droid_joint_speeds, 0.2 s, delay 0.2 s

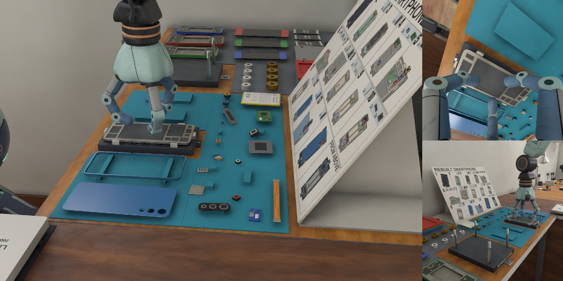R joints 7 14 124 2 31 -9, 360 -45 31, -1 0 -100, 100 1 -1, 45, tips 0 -31 134, 26 15 132, -26 15 132. Torso joints 155. Base. Camera 559 -768 399, -11 87 -47, 99 12 0

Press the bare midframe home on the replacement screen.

[0.00, 0.16, 0.00, 0.01, -0.16, -0.01, 0.66, 0.000, 0.006, -0.014, 0.000, 0.000, 0.000, 0.000, 0.000, 0.000, 0.000, 0.000, 0.000, 0.00]
